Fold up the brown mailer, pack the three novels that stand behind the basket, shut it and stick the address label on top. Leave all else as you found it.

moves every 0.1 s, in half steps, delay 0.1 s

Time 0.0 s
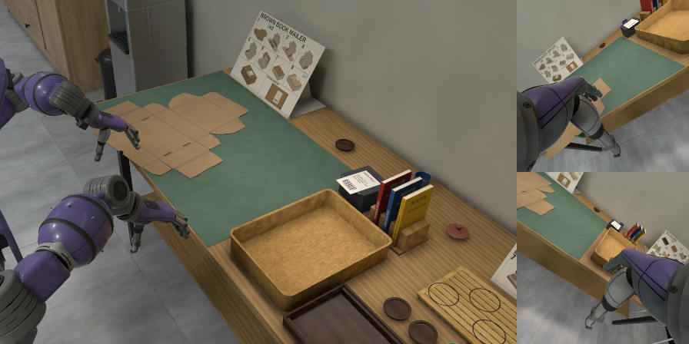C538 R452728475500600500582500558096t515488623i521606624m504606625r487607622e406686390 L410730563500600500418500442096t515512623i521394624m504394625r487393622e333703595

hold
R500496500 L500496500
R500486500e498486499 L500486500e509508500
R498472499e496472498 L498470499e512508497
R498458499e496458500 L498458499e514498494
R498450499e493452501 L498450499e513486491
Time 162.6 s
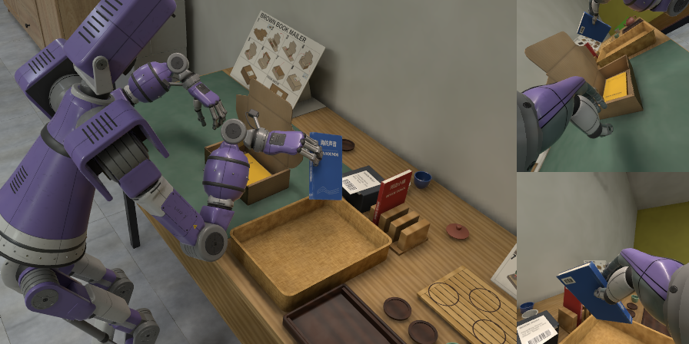C538 R545711542577562514560438450006t518536624i523558625m505557625r488555621e476747493 L470748633515598491418517554033t516477624i521429625m504429625r487428621e384735627

R411506565476472500500e484508516
R423508566476472500500e489506519
R433512565474472499500e493504524
R443514565471474499500e496502527
R453518565470476501500t501540478i500474487e498498528
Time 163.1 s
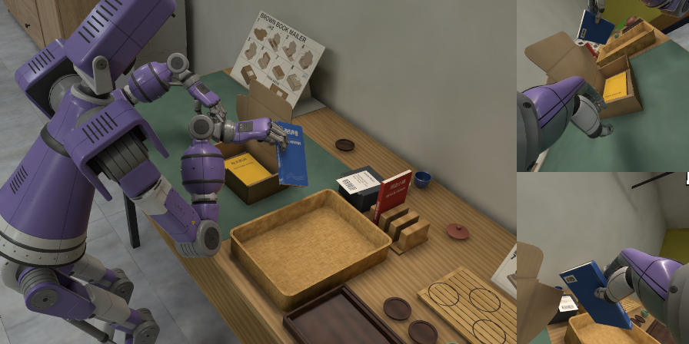C538 R524713558573566518568430481006t517536624i520558625m503556625r488553621e473749497 L470749633515599491418517554033t516477624i521429625m504429625r487428621e384735627

R459520566470476501500e501494530
R462520566470478501500e502494533
R461524570467478502500e500494539
R465524571469478503500e500490542
R466526574469478503500
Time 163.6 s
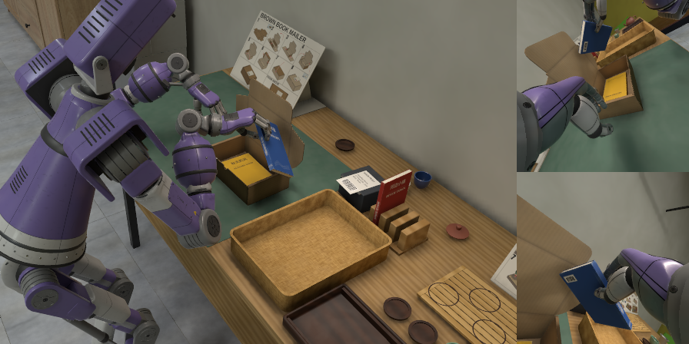C538 R513719575569571513570430514006t517536624i520558625m503556625r488553621e473747506 L470748633515599491418517554033t516477624i521429625m504429625r487428621e384735627

R466526577467478502500
R467528579467480502500t500539478m501489494r500497499
R466532584467480502500e493482556
R465534590467480502500e492478560
R468532585468482500500e498470559
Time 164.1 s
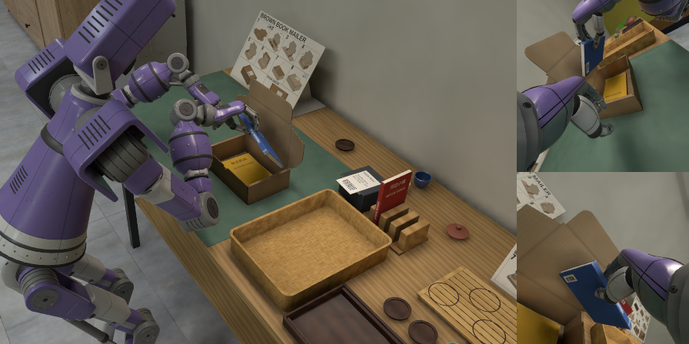C538 R504726595566575503565440546006t517536624i519558625m503556625r487554621e471744519 L470749633515599491418517554033t516477624i521429625m504429625r487428621e384735627

R480520554480490501500e503476538
R494506520
hold
hold
R495528497497492498500t499539478i500474487
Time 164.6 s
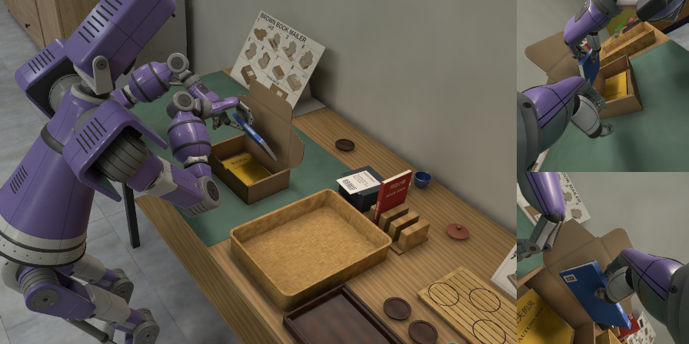C538 R500731606566575497562448559006t517536624i519558625m503556625r487554621e471740527 L470749633515599491418517554033t516477624i521429625m504429625r487428621e384735627

R488556492492486497500
R488566489493488495500
R491554492500494493500
R492550494505498489500
R493546495509500487500e497514473
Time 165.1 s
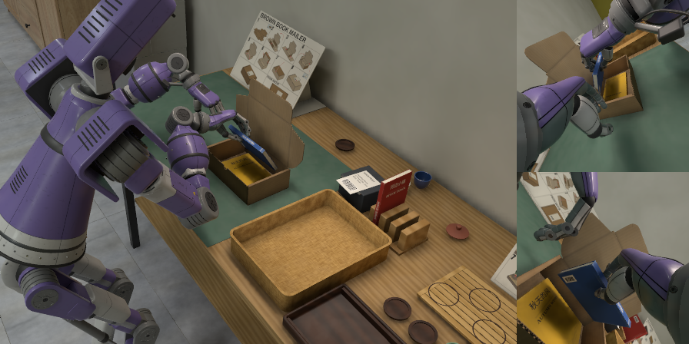C538 R498742605568573500555448565006t516536624i520558625m503556626r487554621e470744520 L470749633515598491418517554033t516477624i521429625m504429625r487428621e384735627

R493544495511500484500
R496542495513502482500
R495528497
R498510499505500496500
Rt498539478m502488493r501495498
